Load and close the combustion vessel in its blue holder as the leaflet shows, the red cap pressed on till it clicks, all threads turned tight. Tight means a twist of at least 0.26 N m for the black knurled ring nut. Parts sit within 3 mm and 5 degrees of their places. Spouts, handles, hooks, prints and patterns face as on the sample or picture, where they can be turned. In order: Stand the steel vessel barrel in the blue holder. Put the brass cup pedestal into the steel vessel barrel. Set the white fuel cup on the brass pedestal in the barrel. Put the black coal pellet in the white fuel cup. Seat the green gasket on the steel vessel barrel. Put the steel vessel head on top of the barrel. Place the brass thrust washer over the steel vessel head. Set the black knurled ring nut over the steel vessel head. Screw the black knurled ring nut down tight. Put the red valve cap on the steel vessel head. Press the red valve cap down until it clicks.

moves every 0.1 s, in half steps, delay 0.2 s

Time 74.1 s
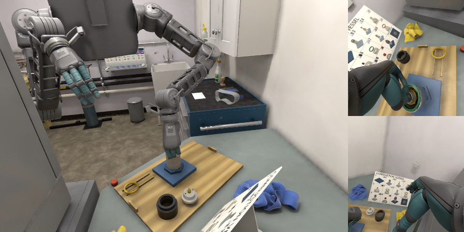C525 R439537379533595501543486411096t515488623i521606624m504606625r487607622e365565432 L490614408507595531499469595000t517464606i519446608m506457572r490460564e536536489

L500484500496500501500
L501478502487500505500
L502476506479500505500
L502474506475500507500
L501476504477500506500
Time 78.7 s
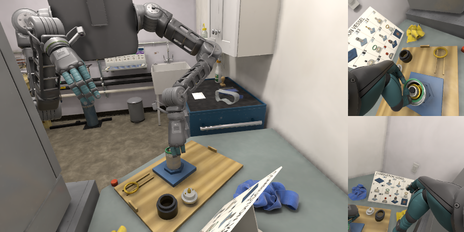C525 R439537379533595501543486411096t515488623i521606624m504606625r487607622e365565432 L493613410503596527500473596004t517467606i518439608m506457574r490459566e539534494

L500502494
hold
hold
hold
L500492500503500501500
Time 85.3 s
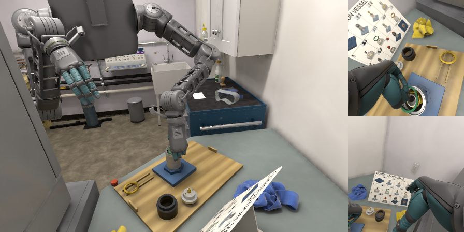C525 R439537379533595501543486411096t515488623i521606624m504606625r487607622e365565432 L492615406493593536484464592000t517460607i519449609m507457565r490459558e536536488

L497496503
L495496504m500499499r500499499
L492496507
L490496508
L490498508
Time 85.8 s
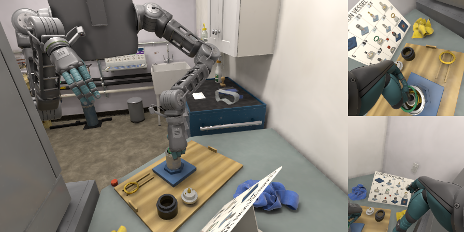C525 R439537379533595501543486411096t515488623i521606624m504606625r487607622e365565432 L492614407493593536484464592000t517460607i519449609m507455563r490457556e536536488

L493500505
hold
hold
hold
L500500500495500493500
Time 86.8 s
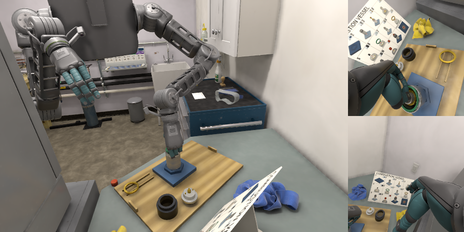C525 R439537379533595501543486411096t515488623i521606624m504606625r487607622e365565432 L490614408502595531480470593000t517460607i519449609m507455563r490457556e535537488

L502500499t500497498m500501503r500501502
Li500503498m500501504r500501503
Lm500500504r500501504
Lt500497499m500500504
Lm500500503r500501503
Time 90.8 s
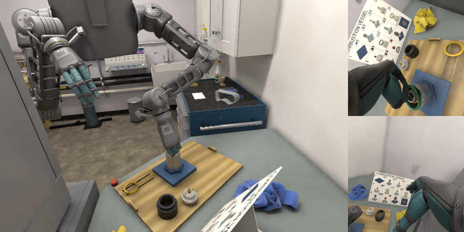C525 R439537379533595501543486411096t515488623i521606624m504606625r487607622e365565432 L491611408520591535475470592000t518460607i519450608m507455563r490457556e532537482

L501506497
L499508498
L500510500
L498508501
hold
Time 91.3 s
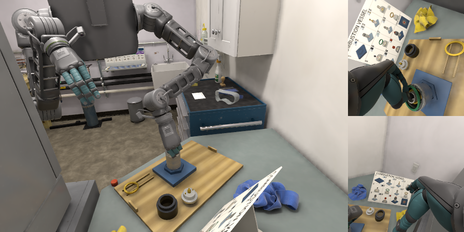C525 R439537379533595501543486411096t515488623i521606624m504606625r487607622e365565432 L492612408520591535475470592000t518460607i519450608m507455563r490457556e532538482

hold
L502500499
hold
hold
L500500500
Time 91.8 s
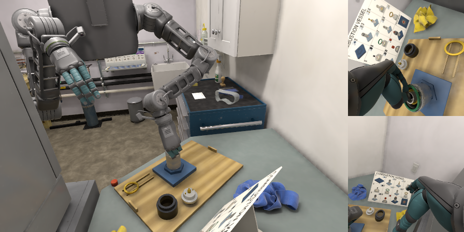C525 R439537379533595501543486411096t515488623i521606624m504606625r487607622e365565432 L492613408520591535475470592000t518460607i519450608m507455563r490457556e532538482

hold
Lt502487491i503512490m500500501r500500501
Lt501496496i501503496m500500502r500502505
Lt500505500i499493499m500500506r500503509
Lt500508500i499490500m500501509r500502508
Lt500508501i499489501r500501506
Li499494501
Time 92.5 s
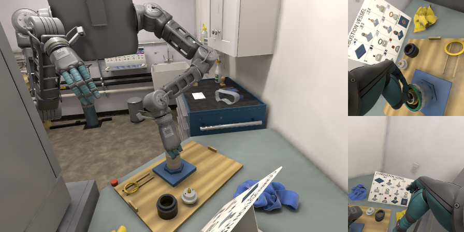C525 R439537379533595501543486411096t515488623i521606624m504606625r487607622e365565432 L492613408520591535475470592000t518460606i519448607m507455565r490459560e532538482

Lt500501500m500500502
Li500501500m500500502
hold
hold
hold
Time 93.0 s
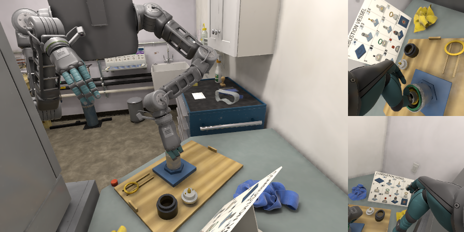C525 R439537379533595501543486411096t515488623i521606624m504606625r487607622e365565432 L492613408520591535475470592005t518467606i518438608m507456573r490460566e532538482

hold
hold
hold
hold
hold
hold
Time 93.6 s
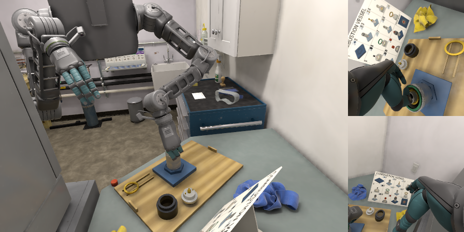C525 R439537379533595501543486411096t515488623i521606624m504606625r487607622e365565432 L492613408520591535475470592004t518467606i518439608m507456574r490460566e532538482

hold
hold
hold
hold
hold
hold
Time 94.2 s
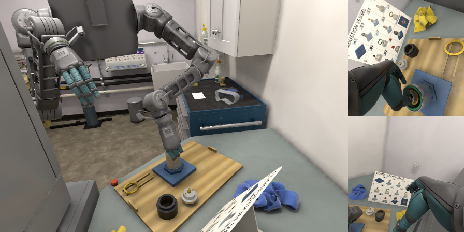C525 R439537379533595501543486411096t515488623i521606624m504606625r487607622e365565432 L492613408520591535475470592004t518467606i518439608m507456574r490460566e532538482

hold
hold
hold
hold
hold
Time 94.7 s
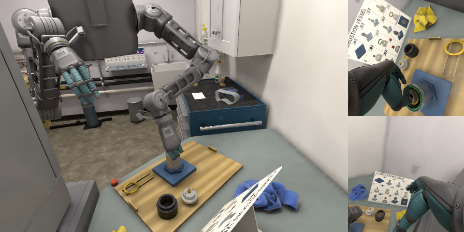C525 R439537379533595501543486411096t515488623i521606624m504606625r487607622e365565432 L492613408520591535475470592004t518467606i518439608m507456574r490460566e532538482

hold
hold
hold
hold
hold
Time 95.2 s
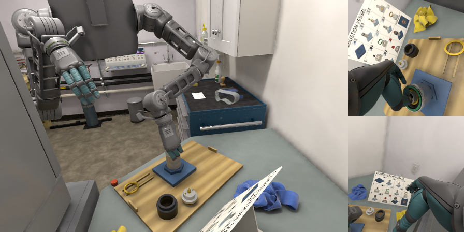C525 R439537379533595501543486411096t515488623i521606624m504606625r487607622e365565432 L492613408520591535475470592004t518467606i518439608m507456574r490460566e532538482

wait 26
L501494502
L501488502497500503500
L501482502491500510500
L503482503482498517500
L504482505477498520500
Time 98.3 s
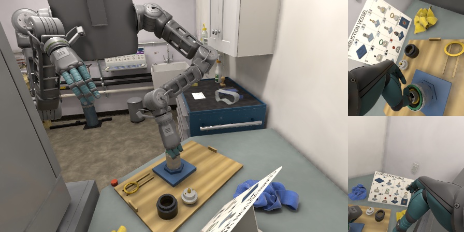C525 R439537379533595501543486411096t515488623i521606624m504606625r487607622e365565432 L492612408518592534475471592004t518467606i518439608m507456574r490460566e532538483

L504482505478498522500
L501482504479498520500
L503484501482498517500
L501490502489500510500
L503496501
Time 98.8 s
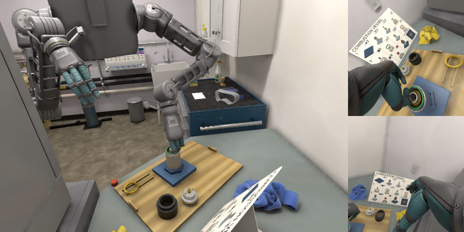C525 R439537379533595501543486411096t515488623i521606624m504606625r487607622e365565432 L492607408502599517478484596004t518467606i518439608m507456574r490460566e539535494

Le504494499
hold
hold
hold
L499498504501492502500
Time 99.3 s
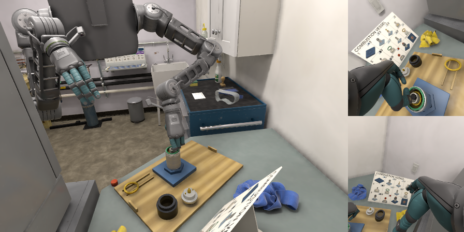C525 R439537379533595501543486411096t515488623i521606624m504606625r487607622e365565432 L492606408499599514479487597004t518467606i518439608m507456574r490460566e540533497

L499496509503484503500t500506500i499494500
L498500513504474505500t499510501i498491499
L497506516506468504500
L496510518506464504500t499505500i499495500
L496512518508464506500i500498500
L497516516508466506500
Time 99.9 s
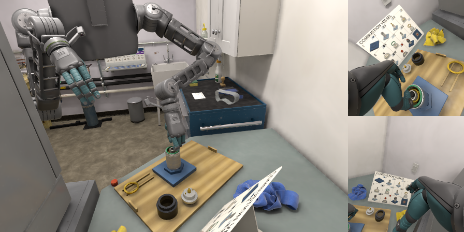C525 R439537379533595501543486411096t515488623i521606624m504606625r487607622e365565432 L491607411494599515464484592016t517475607i517431607m507456574r490460566e539535497

L500518513508468504500
L499522509505476502500
L499522503503486501500e493506492
L499514503e498502494
L497506503
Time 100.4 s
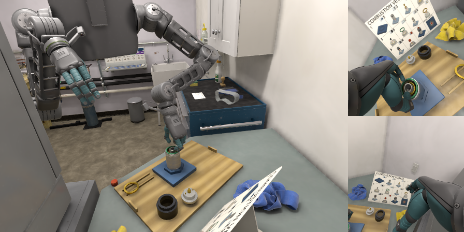C525 R439537379533595501543486411096t515488623i521606624m504606625r487607622e365565432 L490611415485597518441477577019t516477606i517429607m507456574r490460566e536540497

L494500506
L496498506
L501496502
L504494499
L501484497497500497500
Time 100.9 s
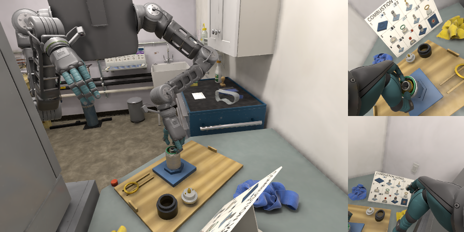C525 R439537379533595501543486411096t515488623i521606624m504606625r487607622e365565431 L489612415485597518439476576019t516477606i517429607m507456574r490460566e536540497

L500476500494500494500
L499470503489500491500
L499470503485500488500
L496480501
L498492501
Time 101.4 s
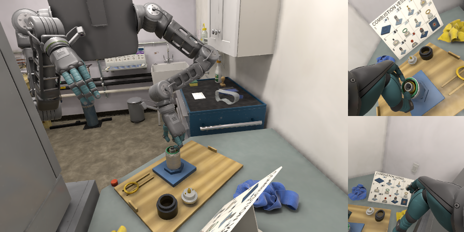C525 R439537379533595501543486411096t515488623i521606624m504606625r487607622e365565431 L490608415488598514438482576019t516477606i517429607m507456574r490460566e537539498

hold
hold
hold
Lt500501501i500499502
Lt501506509i500492511m499499512
Lt501518516i501479517m498488533
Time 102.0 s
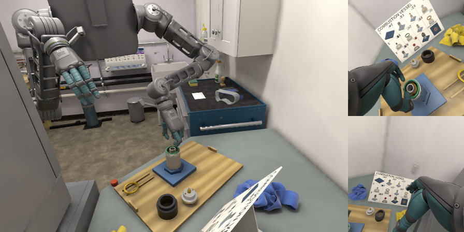C525 R439537379533595501543486411096t515488623i521606624m504606625r487607622e365565431 L490605415492599510438487577019t516477606i517429607m507456574r490460566e537539499

Lt501529516i503470514m499459547
Lt499529508i506475506m500445539
Lt499518501i506487500m502450518
Lt498509499i504496499m501472503
Lm501488499
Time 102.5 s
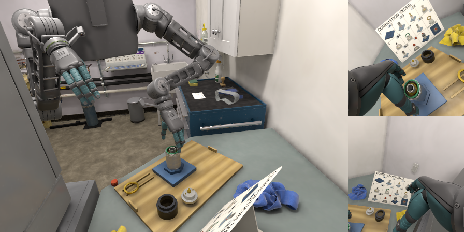C525 R439537379533595501543486411096t515488623i521606624m504606625r487607622e365565431 L490605415492599510438487577087t517507624i521396625m505413625r490460566e537539499

hold
hold
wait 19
L500498494497508499500
L500496487496518499500
L500496481494528500500
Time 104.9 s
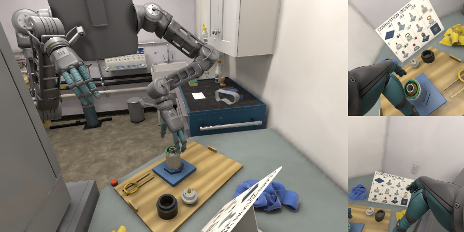C525 R439537379533595501543486411096t515488623i521606624m504606625r487607622e365565431 L490605415492599510438487577096t516512623i523397625m506394625r490460566e537539499

L500498475494534500500
L499500473493536498500
L498502471493538498500
L499504473493538498500e510480492
L498502471493538498500
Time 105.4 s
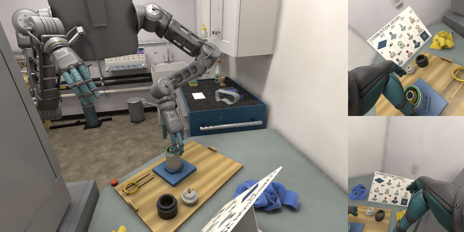C525 R439537379533595501543486411096t515488623i521606624m504606625r487607622e365565431 L490605410495600507457492590096t516512623i523397625m506394625r490460566e539536499

L498504471493538498500
L498506471494538500500
L500506475493536498500
L500506477495534498500
L498508482497526499500
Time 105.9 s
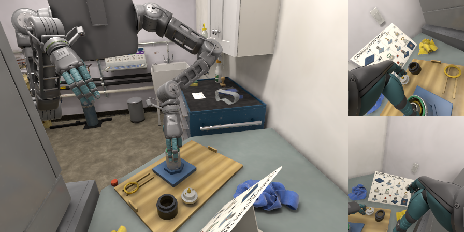C525 R439537379533595501543486411096t515488623i521606624m504606625r487607622e365565432 L489606403498600503490497599096t516512623i523397625m506394625r490460566e541532496

L500508487497518499500
hold
L500502500
L500500500500500500500
hold
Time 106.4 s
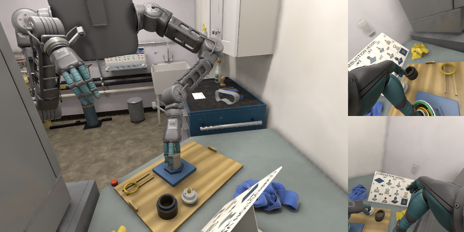C525 R439537379533595501543486411096t515488623i521606624m504606625r487607622e365565432 L489608399500600500510500600096t516512623i523396625m506394625r490460566e541531494

L500500500
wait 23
L499506498
L499510496
L499512498
L500512500
L500508500
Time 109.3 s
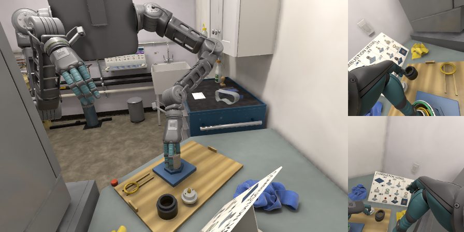C525 R439537379533595501543486411096t515488623i521606624m504606625r487607622e365565432 L489609398500600500510500600096t516512623i523396625m506394625r490460566e541531494

hold
L498502501
L497502503
L498502505
L498500505t500499500
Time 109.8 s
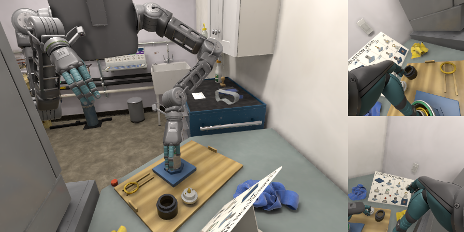C525 R439537379533595501543486411096t515488623i521606624m504606625r487607622e365565432 L489610398500600500510500600096t515513623i523396625m506394625r490460566e540532493

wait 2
L500502500t500499500
hold
Lt500498500
hold
Lt501497501
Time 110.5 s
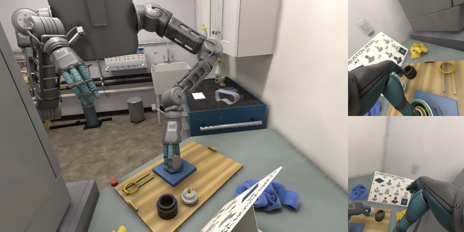C525 R439537379533595501543486411096t515488623i521606624m504606625r487607622e365565432 L489610399500600500510500600096t515512622i523396625m506394625r490460566e540532494

Lt501497501
hold
Lt501497501
hold
hold
hold
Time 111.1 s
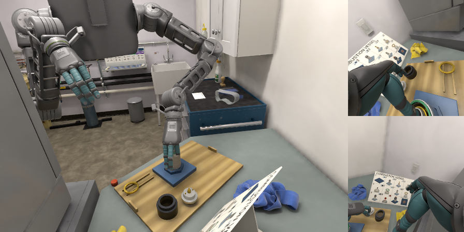C525 R439537379533595501543486411096t515488623i521606624m504606625r487607622e365565432 L489610399500600500510500600096t515509623i523396625m506394625r490460566e540532494

hold
hold
hold
hold
hold
Lt500499500
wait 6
Lt501499500
hold
hold
hold
hold
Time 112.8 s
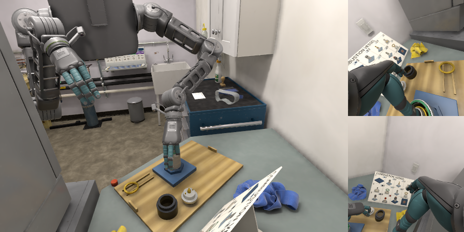C525 R439537379533595501543486411096t515488623i521606624m504606625r487607622e365565432 L489610399500600500510500600096t515509623i523396625m506394625r490460566e540532494

Lt500499501
Lt500498501
hold
Lt500499500
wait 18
Lt501499500
hold
hold
L501502502
hold
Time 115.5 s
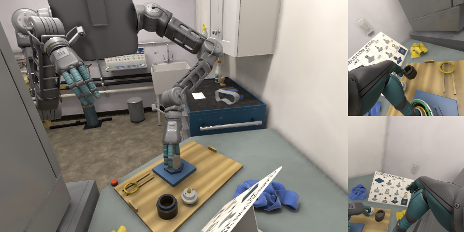C525 R439537379533595501543486411096t515488623i521606624m504606625r487607622e365565432 L489610399500600500510500600096t516509623i523396625m506394625r490460566e540532494

L499500503t500498501
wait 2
L500496500t501500500
L500490500t500500499
L500484500
L502482499t499504500
L502484499
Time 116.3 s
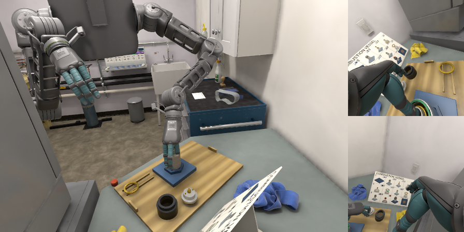C525 R439537379533595501543486411096t515488623i521606624m504606625r487607622e365565432 L489609400500600500510500600096t516507623i523396625m506394625r490460566e541532494

Lt500504500
L499496498
hold
hold
hold
